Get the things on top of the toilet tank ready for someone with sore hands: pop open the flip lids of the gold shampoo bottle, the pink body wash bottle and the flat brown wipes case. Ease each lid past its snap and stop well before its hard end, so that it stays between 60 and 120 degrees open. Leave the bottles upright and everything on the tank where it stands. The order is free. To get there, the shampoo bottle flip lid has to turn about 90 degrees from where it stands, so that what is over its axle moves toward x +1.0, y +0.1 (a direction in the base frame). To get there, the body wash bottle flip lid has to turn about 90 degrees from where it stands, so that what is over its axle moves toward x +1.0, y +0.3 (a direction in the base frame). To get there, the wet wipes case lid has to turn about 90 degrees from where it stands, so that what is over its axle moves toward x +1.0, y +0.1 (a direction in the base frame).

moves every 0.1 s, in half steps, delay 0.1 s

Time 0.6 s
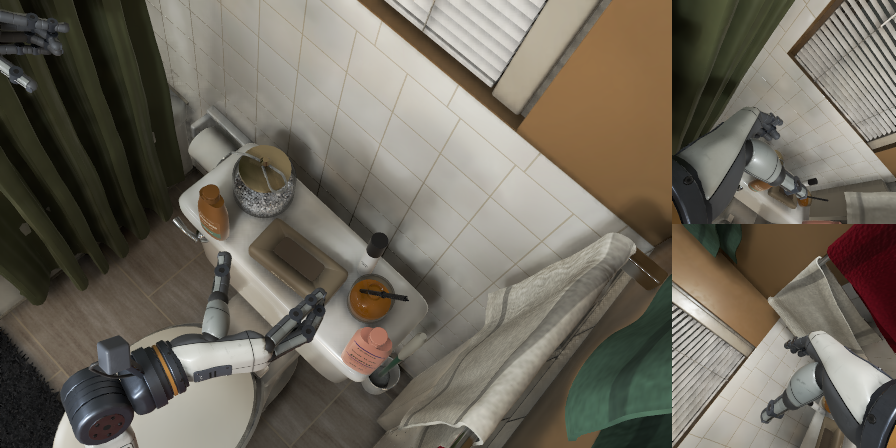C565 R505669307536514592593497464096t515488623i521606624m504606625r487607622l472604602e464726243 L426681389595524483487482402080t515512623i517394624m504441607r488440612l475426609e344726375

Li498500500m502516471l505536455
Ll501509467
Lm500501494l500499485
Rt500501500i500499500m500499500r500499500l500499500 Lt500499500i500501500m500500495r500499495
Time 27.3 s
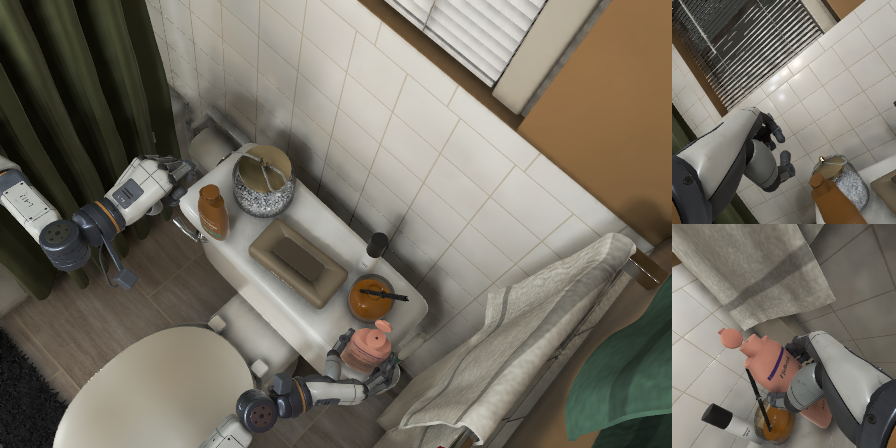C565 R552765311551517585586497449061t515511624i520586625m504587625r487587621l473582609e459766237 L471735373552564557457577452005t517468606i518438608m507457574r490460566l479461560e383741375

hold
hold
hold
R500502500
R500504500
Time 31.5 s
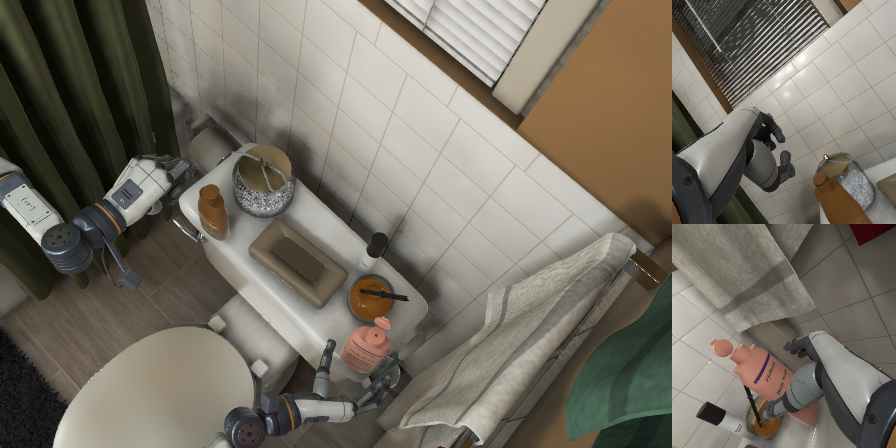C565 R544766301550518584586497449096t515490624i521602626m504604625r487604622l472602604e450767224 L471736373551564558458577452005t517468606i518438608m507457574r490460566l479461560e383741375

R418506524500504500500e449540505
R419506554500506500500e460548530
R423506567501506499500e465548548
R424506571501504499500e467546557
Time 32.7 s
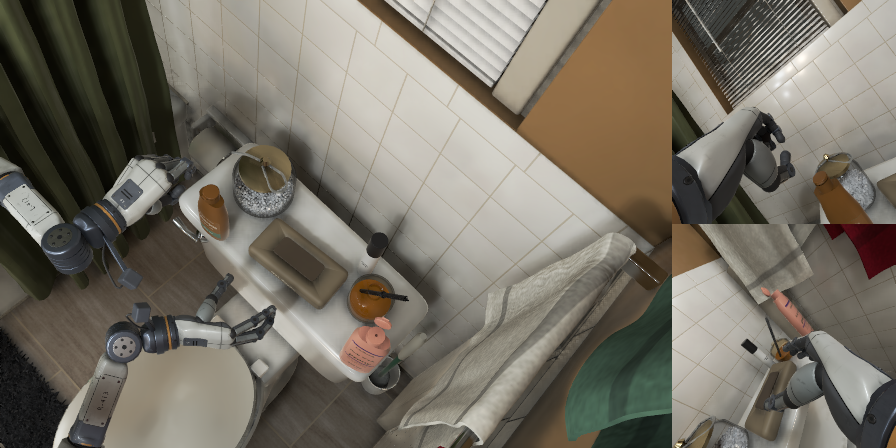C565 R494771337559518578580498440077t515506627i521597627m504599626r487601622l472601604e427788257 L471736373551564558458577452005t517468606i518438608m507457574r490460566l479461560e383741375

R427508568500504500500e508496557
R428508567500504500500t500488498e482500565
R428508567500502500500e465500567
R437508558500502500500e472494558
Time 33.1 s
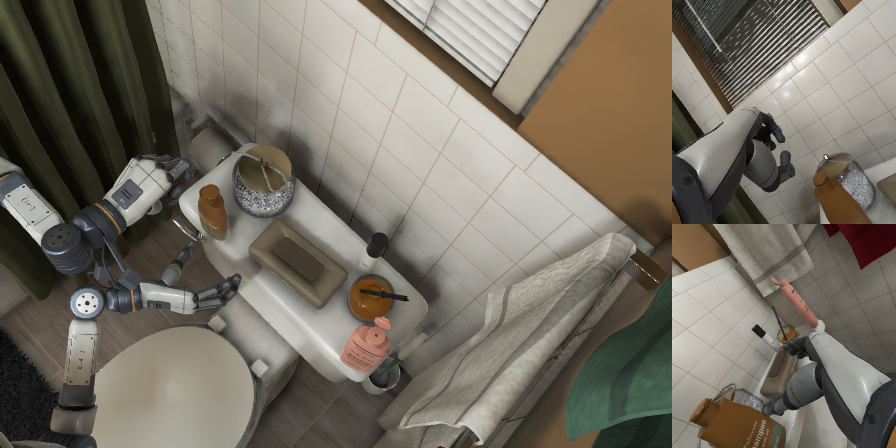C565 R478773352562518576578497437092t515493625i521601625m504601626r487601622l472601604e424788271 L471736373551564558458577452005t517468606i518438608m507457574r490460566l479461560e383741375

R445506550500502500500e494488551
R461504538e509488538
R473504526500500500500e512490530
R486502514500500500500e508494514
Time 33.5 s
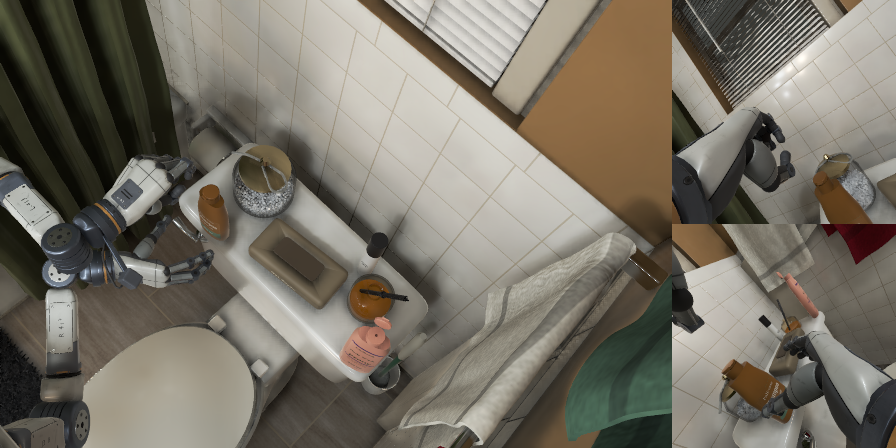C565 R467774362564517575576497436093t515493625i521601625m504601626r487601622l472601604e424785280 L471736373551564558458577452005t517468606i518438608m507457574r490460566l479461560e383741375

hold
hold
hold
R521512524e525486520 L504528501499490501500
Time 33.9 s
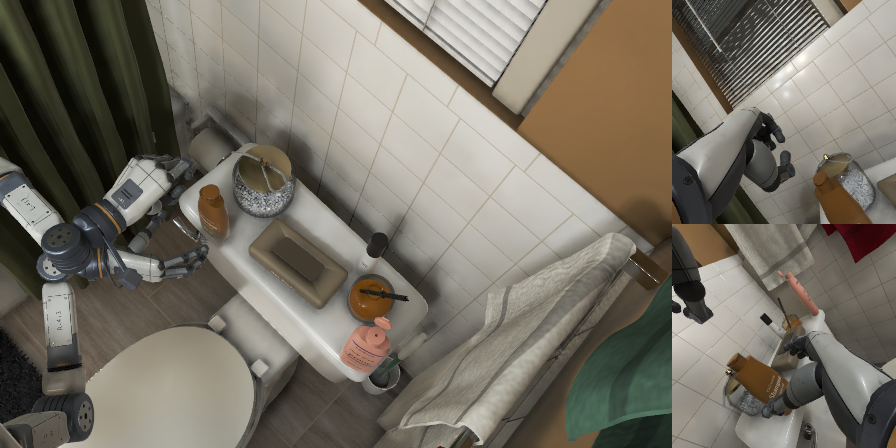C565 R466774363564517575576497436093t515493625i521601625m504601626r487601622l472601604e424785280 L471736373551564558458577452005t517468606i518438608m507457574r490460566l479461560e383741375

R542520549e546472542 L510556502497482503500
R550518557e550464552 L514568503497478503500
R544512554e543460550 L511562503497478503500
R535506544e532464542 L510550502497484503500
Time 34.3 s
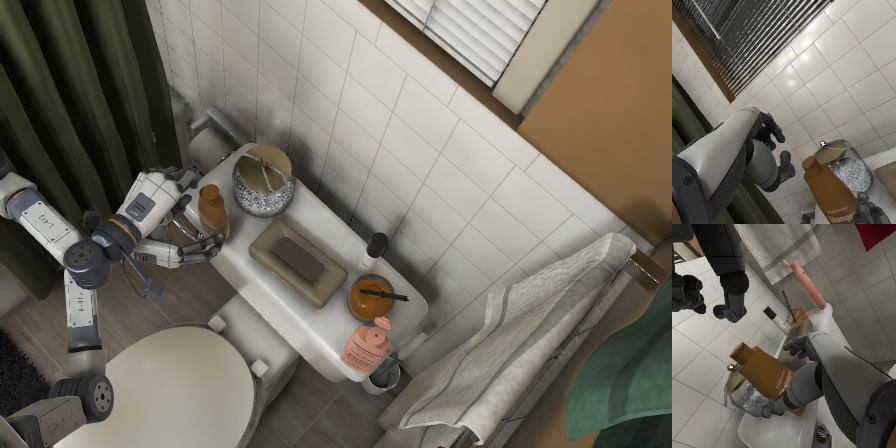C565 R475778374564517575576497435093t515493625i521601625m504601626r487601622l472601604e434778290 L473749374541566563464575445005t517468606i518438608m507457574r490460566l479461560e388746368

R524504533e522472531 L507536502499488501500
R511502517e512484516 L503518500
hold
L500500500
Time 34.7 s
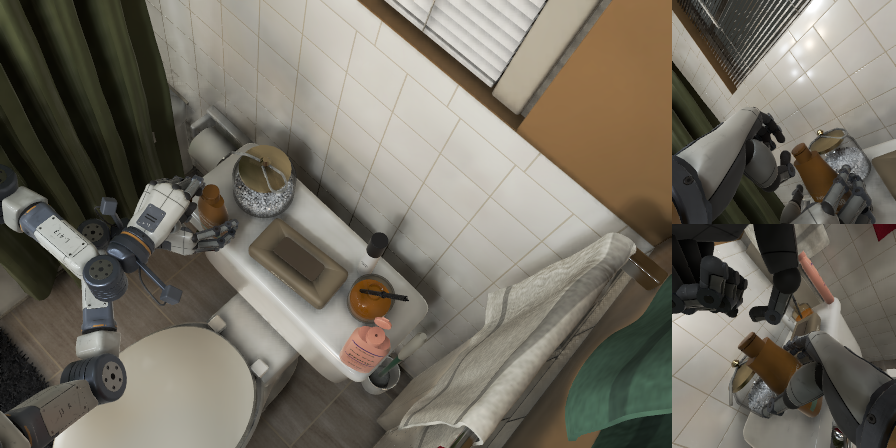C565 R479778379564517575576497435093t515493625i521601625m504601626r487601622l472601604e437774294 L474753374537566565467575442005t517468606i518438608m507457574r490460566l479461560e390748366

Rt500505500i500494500m500495500r500494500l500498501
R501500499t500511500i500488500m500489500r500488500l500493503
Rt500510500i500489500m500489500r500488500l500493503
R500500500t500509500i500489500m500489500r500488500l500494503
Rt500510500i500489500m500488500r500488500l500486502
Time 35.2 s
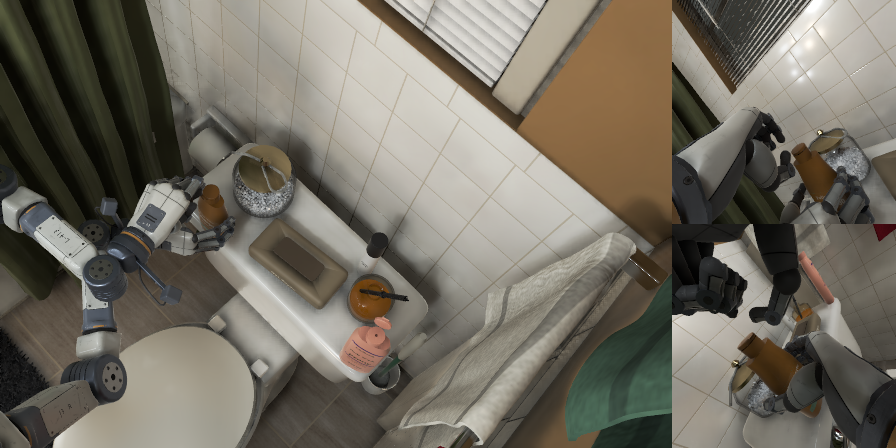C565 R479778379564518575576497435070t515504625i521589626m504590626r487589622l472594607e437774294 L474753374537567565467575442005t517468606i518438608m507457574r490460566l479461560e390748366

Rt500510500i500489500m500488500r500501500l500484502
Rt500503500i500499500m500500499r500499500l500494500
Rt501519499i500495500m500499499r500498500
Rt502533495i500487498m500494498r500496500
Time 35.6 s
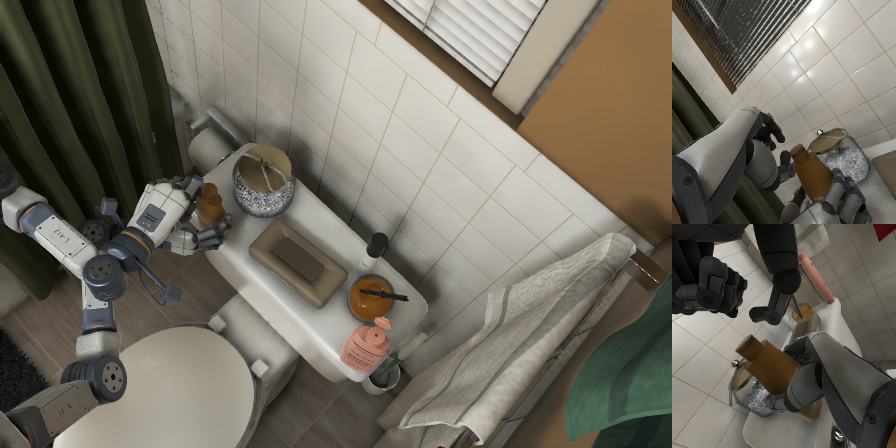C565 R479778379564518575576497436062t515507625i521583626m504584626r487585622l472581609e437774294 L474753374537567565467575442005t517468606i518438608m507457574r490460566l479461560e390748366

Rt502536493i500483497m500491498r500495500
Rt501536493i500479497m500487498l500499500
R500508500t501535492i499478496m501486497l500496500
R500514500i499478497m501486498e504498501
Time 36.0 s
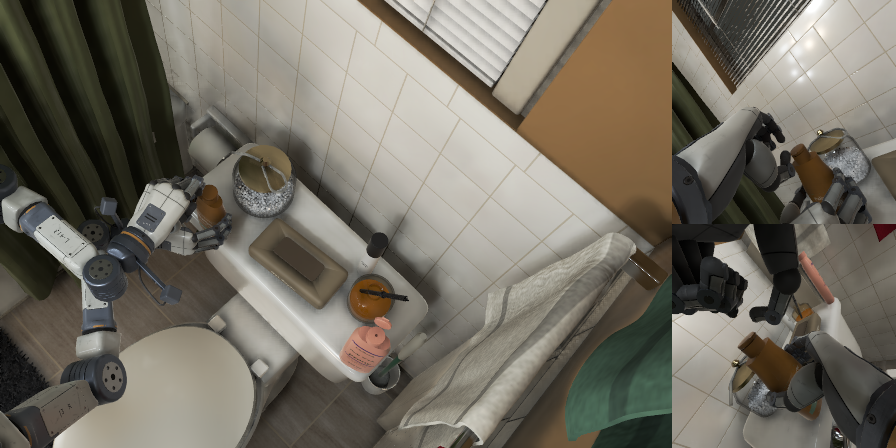C565 R479778379564517575576497436058t516511625i521583625m504584625r487586622l472582609e437774294 L474753374537567565467575442005t517468606i518438608m507457574r490460566l479461560e390748366

R501514499t500535492r501494499
hold
hold
hold
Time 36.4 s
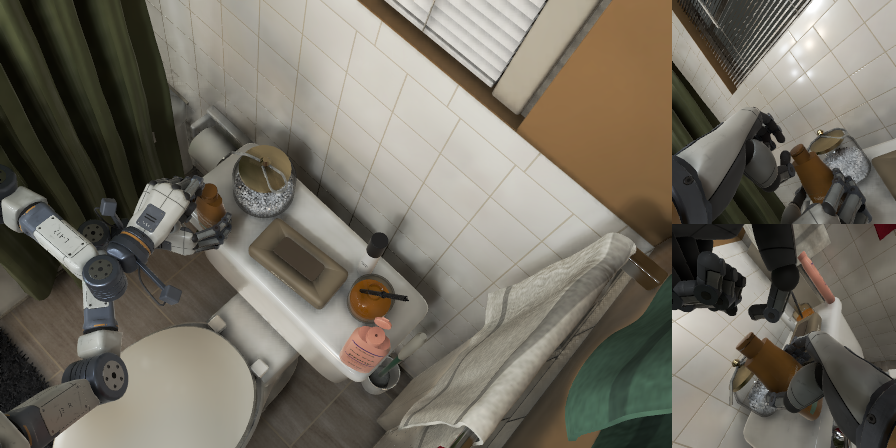C565 R479779379564517575576497436058t517510624i521582625m505583625r488585621l472579609e438773295 L474754374537566565467575442005t517468606i518438608m507457574r490460566l479461560e390748366

hold
hold
L501502501
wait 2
R500512497 L501502501
Rt499536492l501500500
hold
L501504504
Rt498536492r500494500l501498500 L500506508497498500500
L500506511
L501506510
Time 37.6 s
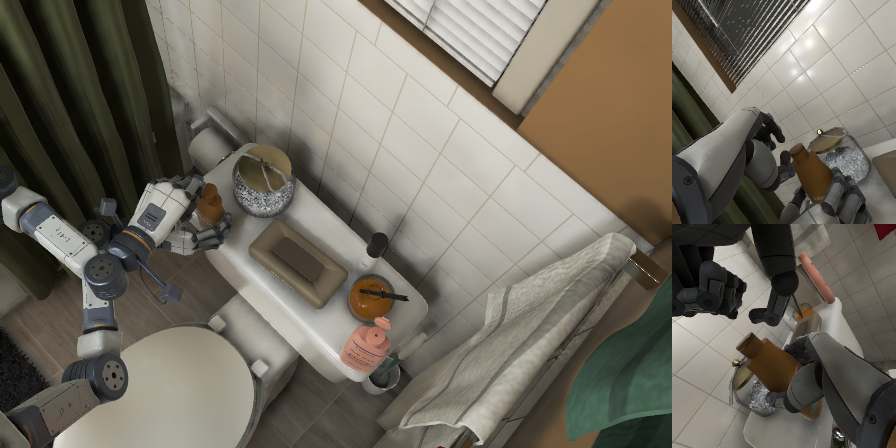C565 R479779379564516575576497436058t517510624i521582626m505583625r488585621l473579609e438773295 L473754375536567564467574441005t517468606i518438608m507457574r490460566l479461560e389748366

L501506510
L501508507
L503510506
L504510504
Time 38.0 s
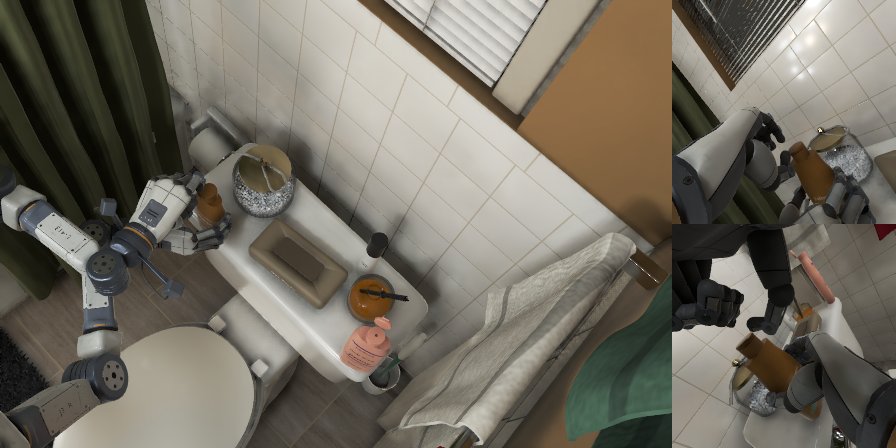C565 R479779379564517575576497436058t517510624i521582626m505583625r488585621l473578609e438773295 L474756377536567564467574441005t517468606i518438608m507457574r490460566l479461560e389749366

L504510504
L506510506
L507510507
L506506506
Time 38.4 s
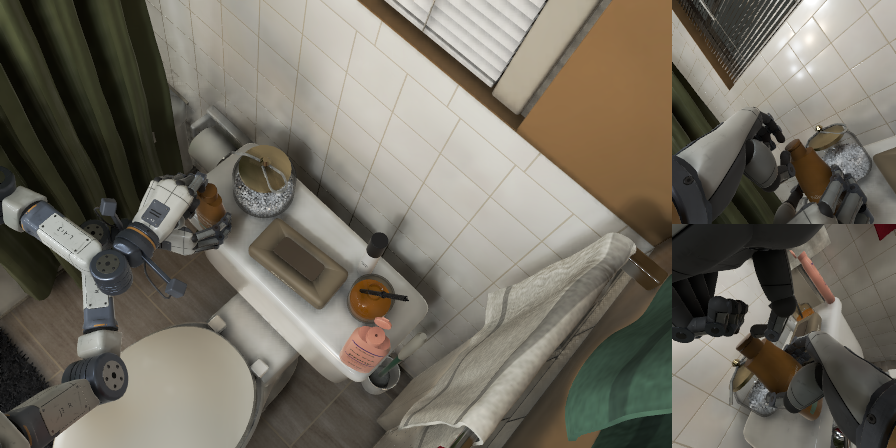C565 R479779379564517575576497436058t517510624i521582626m505583625r488585621l473578609e438773295 L475758379536567564467574441005t517468606i518438608m507457574r490460566l479461560e389750366

L506504506
L507502507
L507502507
L504500507
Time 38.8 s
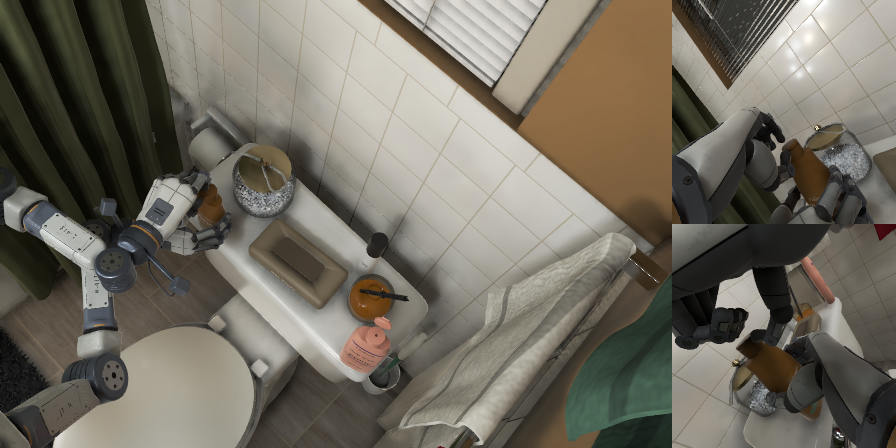C565 R479779379564517575576497436058t517510624i521582626m505583625r488585621l473578609e438773295 L476759380536567564467574441005t517468606i518438608m507457574r490460566l479461560e389749366

L504500507
R500500500500500500500 L500500500
hold
R500502500
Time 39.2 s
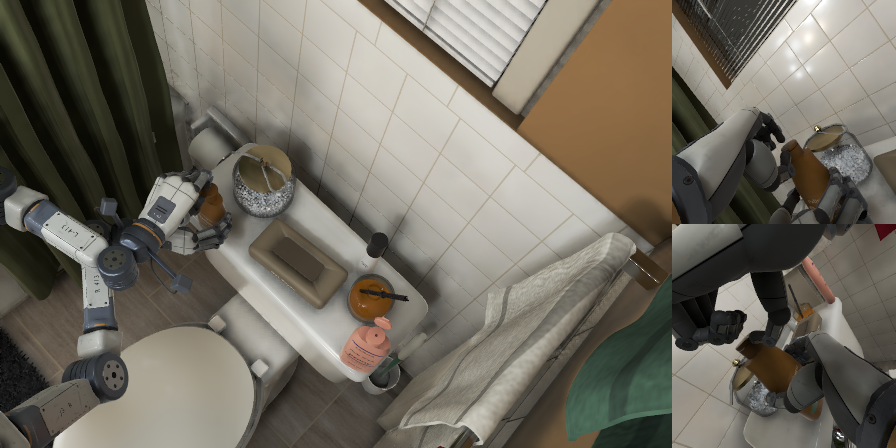C565 R479778379564517575577496436058t516510624i521582626m504583626r488585621l473578609e438773295 L476759380537567564467574441006t517468606i518438608m507457574r490460566l479461560e389750366

hold
Rl499498500
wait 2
Rl501500500 L501498501t500499500
L501496501497500503500i500501500
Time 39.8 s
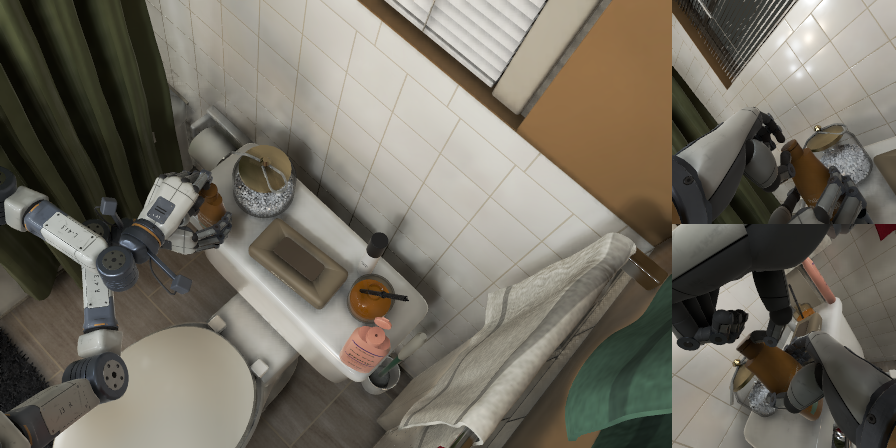C565 R479778379564517575577497436058t516510624i521582626m504583626r487585621l472578609e438773295 L476759380536567564467574441006t517468607i518438608m507457574r490460566l479461560e389749366

L500494500494500503500t500497499i500502499
L500494500494500503500t501491496i501508496m500500498r500500498l500500498
L500494500493500504500t501492496i501506497m500500497r500500497
L500492500491500506500t500495498i500503499m500500497r500500497l501500497
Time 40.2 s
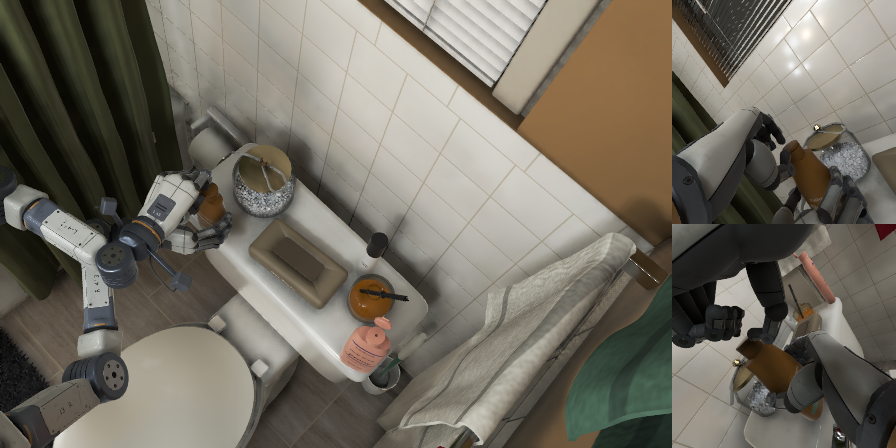C565 R479778379564517575577497436058t516510624i521582626m504583626r488585621l473579609e438773295 L476758380534572561465570438000t518466606i519444605m507457572r490460564l478461558e389749366

L500490500493500504500t501494497m500500497r500500497l501499498
Rr501494500l499499500 L500488500496500501500i500501500r500499498l500499498
L501490501t500492495m500500498r500499498
L501488501t500491494i500502499m500499498r500499498l500500498
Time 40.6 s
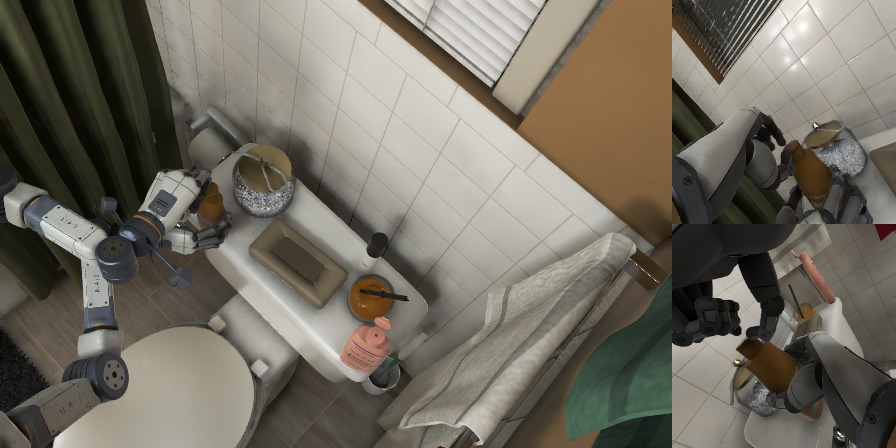C565 R479778379564517575577497436058t516510624i521582626m504583626r488585621l473578609e438773295 L476757380533574558464567435001t518467608i519445605m507457569r490459561l478460555e390748366

L500488500m500500498r500499498l500500498
L500488500t500496498i499497503m499500506r499499504l500500503
L500488500t500495498r499499504
L500488500t500494497
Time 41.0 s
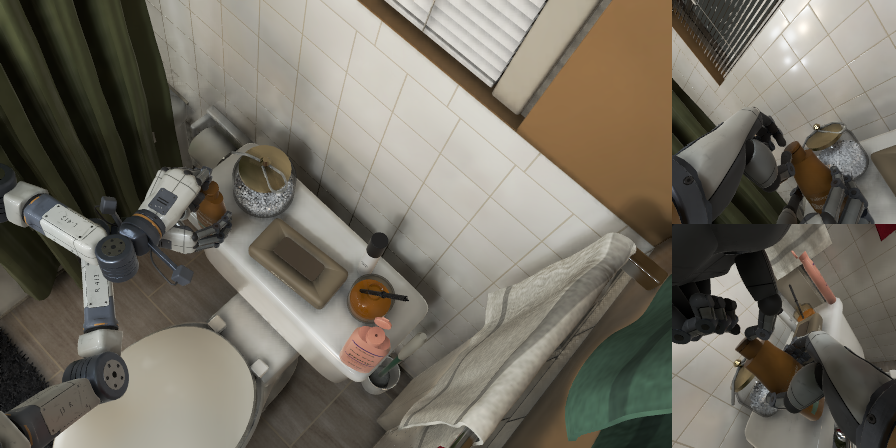C565 R479778379564517575577497436058t516510624i521582626m504583626r488585621l473579609e438773295 L476756381533574559464567435004t518469610i519443607m506457573r490458563l478460557e390747366

L500488500t500492495r500500501l500500502
L500488500t500490493
Lt500488492r500501501
Lt500486491l501501501
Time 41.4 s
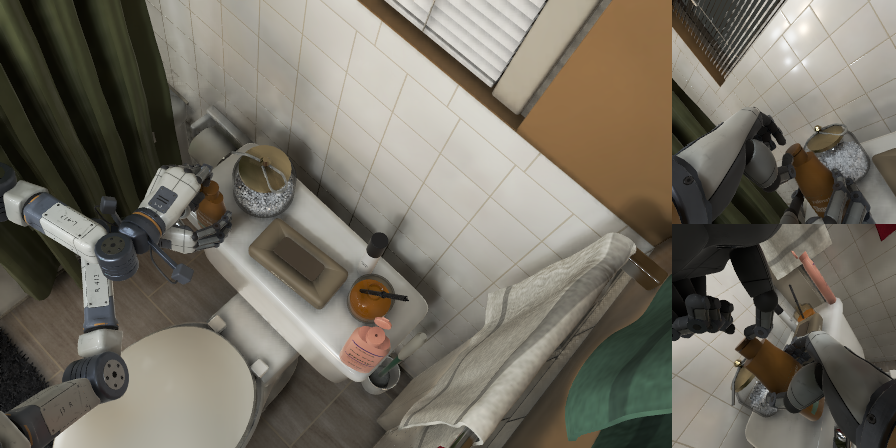C565 R479777379564516575577497436058t517510624i521582626m505583626r488585621l473579609e438773295 L476755381533574558464567435006t517471610i518442608m506457574r490458565l478460559e390747366

Lt500485490
Lt501484489r500501501
Lt501484488
L499490499t501483487
L499488499
L500486500t501484488
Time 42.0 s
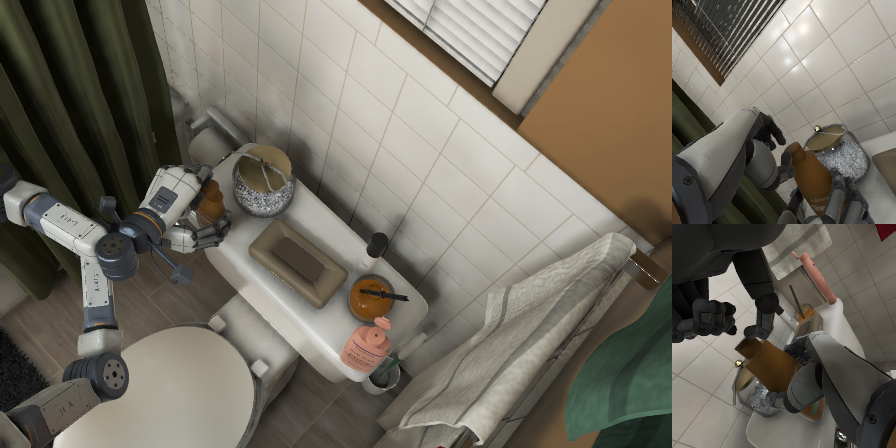C565 R479777380564516575577496436058t517510624i522582626m505583626r488585621l473579609e438773295 L476755381533574558464567435004t517468609i518442608m506457574r490460566l479461560e390747366

Rt496537492i499480497m500488498l500499501 L500484500
L500484497t501484489
Lt500503503
L500508500497500503500t500508507
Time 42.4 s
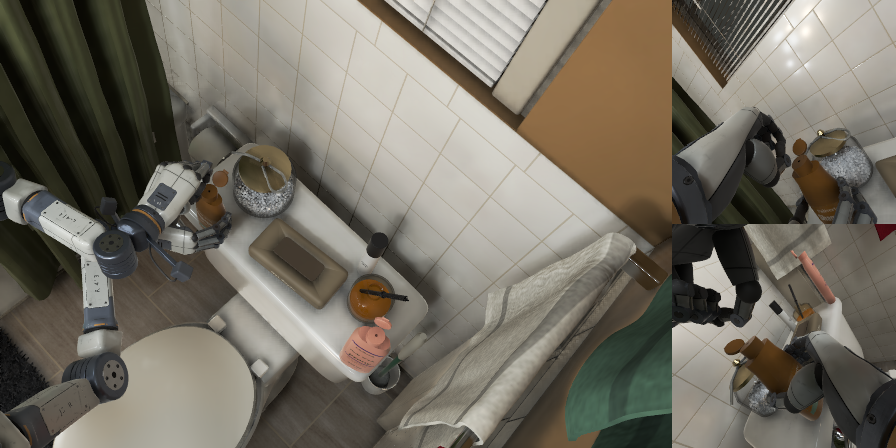C565 R479778379564517575577497436058t515510624i521582626m504583626r488585622l473579609e438773295 L476752381534574559464568435000t518454598i518442608m506457574r490460566l479461560e391746366

Lt500509507
L500504500t500507504i500499500
L501492507499510501500t499514503i498488500
L504474518497526503500t499512501
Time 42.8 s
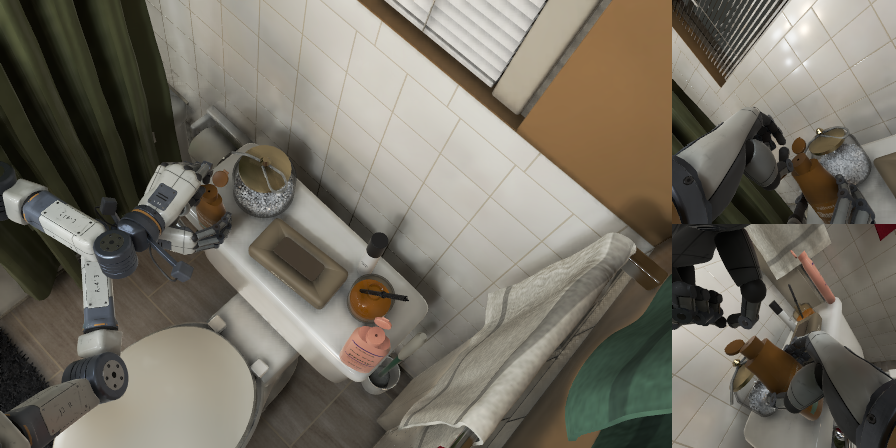C565 R479778379564517575577497436058t515510624i521582626m504583626r488585622l473579609e438773295 L476753381533575557463566435000t518464606i518441608m506456574r490460566l479461560e390746367

L505464528497536503500t499509501e455478549
L508468528499538504500t500504499e454478545
L508476523499538501500e454482539
L504486516499538499500
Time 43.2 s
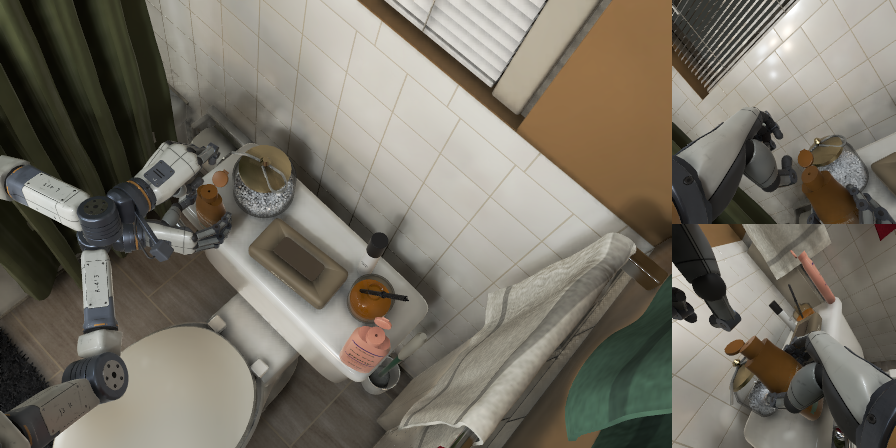C565 R479778379564517575577497436058t515510624i521582626m504583626r488585622l473579609e438773295 L478746386545577546445564446017t517475607i517430608m506456574r490460566l479461560e380741377

L503494511500538497500
L506498509501538499500
L507502510501538499500
L507502510500538497500
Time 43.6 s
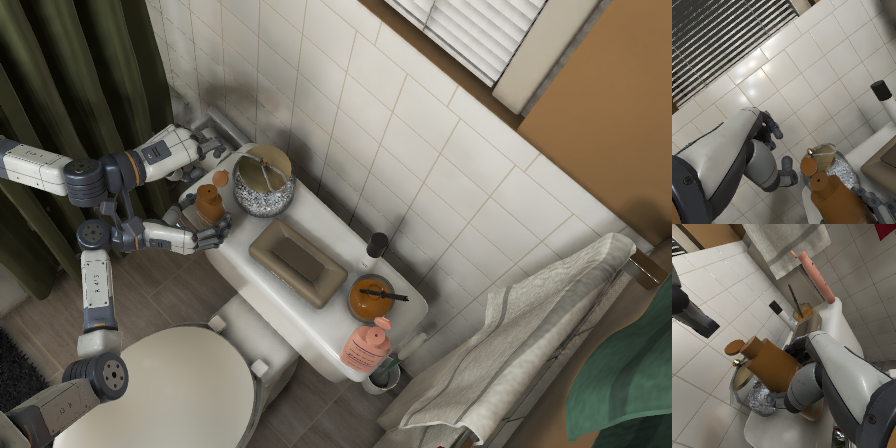C565 R479778379564517575577497436058t515510624i521582626m504583626r488585622l473579609e438773295 L480745388556576531433564464018t517476606i517430608m506456574r490460566l479461560e370740382

L506504509500538497500
L507504507500538497500
L506504509499534499500e484454515
L506504506500528500500e490442513
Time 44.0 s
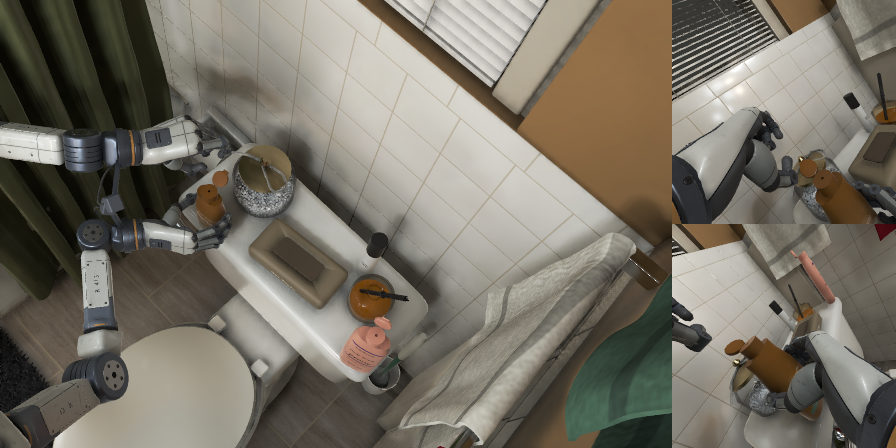C565 R479778379564517575577497436058t515510624i521582626m504583626r488585622l473579609e438773295 L481745389564575514426566484018t517476606i517430608m506456574r490460566l479461560e365733385

Rt499536492l501499500 L506508500500526500500
L507510496497524500500
L507512496496518499500
L503508511497510497500
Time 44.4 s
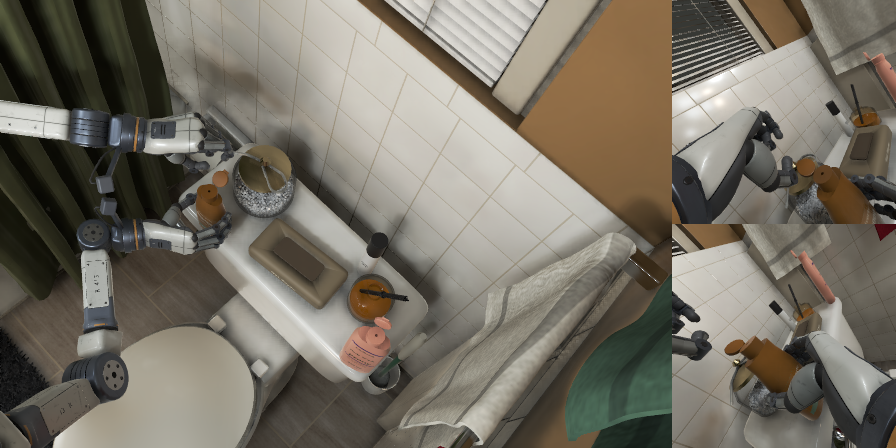C565 R479778379564517575576497436058t515510624i521582626m504583626r488585622l473579609e438773295 L483746389566575502425566498018t517476606i517430608m506456574r490460566l479461560e367716386

L500508520500506497500
L498508513500508497500
L501512507499510499500
L506510506499510499500
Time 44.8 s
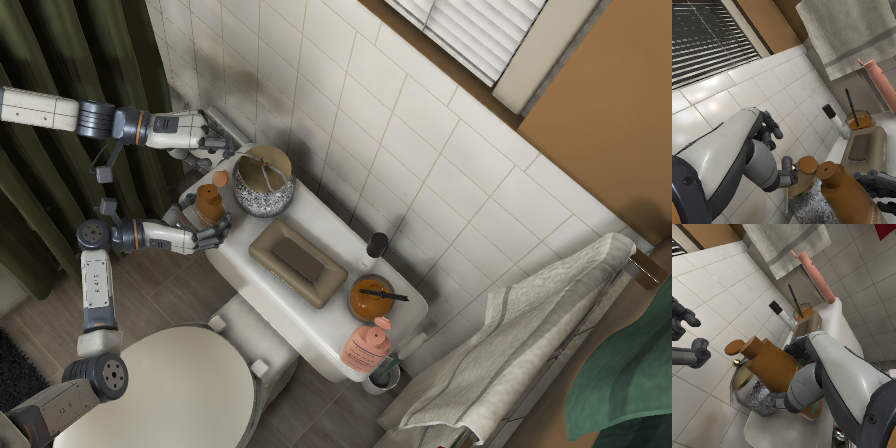C565 R479778379564517575576497436058t515510624i521582626m504583626r488585622l473579609e438773295 L483747392568573498427569503018t517476606i517430608m506456574r490460566l479461560e372707382

L507516507499514496500
L510530513499522490500e534544492
L508542511499524490500e535566493
L504548504497518491500e523566492
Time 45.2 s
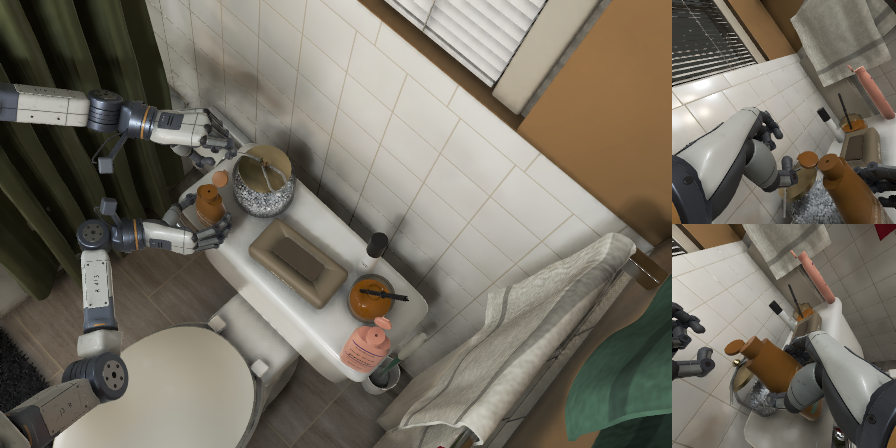C565 R479778379564517575576497436058t515510624i521582626m504583626r488585622l473579609e438773295 L484752393570570488431572513018t517476606i517430608m506456574r490460566l479461560e379714380

L503536500499508493500e514552497
L503518500
L501504501
Rt500536492r499494500 L500500500500500500500
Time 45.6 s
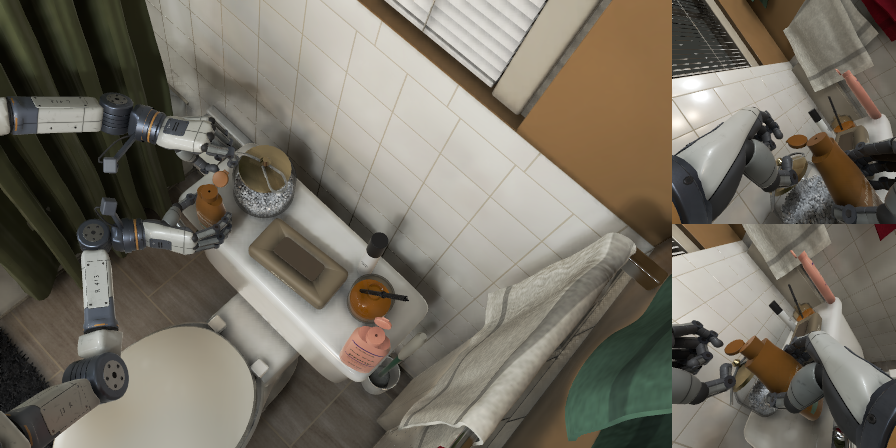C565 R479778379564517575576497436058t516510624i521582626m504583626r488585622l473579609e438773295 L485758393572567483435574516018t517476606i517430608m506456574r490460566l479461560e381721380

hold
L504500499
L511500492499500499500
L519500485
L520498486
